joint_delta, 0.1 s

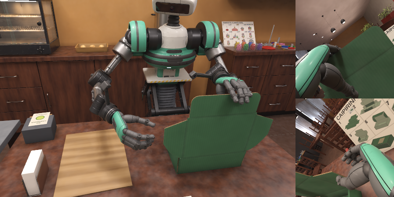R joints 32 42 -15 83 102 -39 36, 641 -236 968, 24 96 -13, 95 -26 -19, 41, tips 15 19 124, 21 75 126, 4 75 125, -13 76 122, -27 78 109. L joints 43 19 -40 108 -15 -52 46, 639 26 1033, 74 -13 -66, -65 12 -75, 96, tips 15 13 123, 21 -110 122, 4 -106 126, -13 -107 122, -28 -105 102. Torso joints 239. Base. Camera 1144 -342 1331, -88 17 -44, 18 98 2

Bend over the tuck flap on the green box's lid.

R503498498495500499498501t500499500i500500500m500499500r500501500l500500500 L442515493540423526547497t500500500i500505503m500500500r501500500l500500500 B500500500
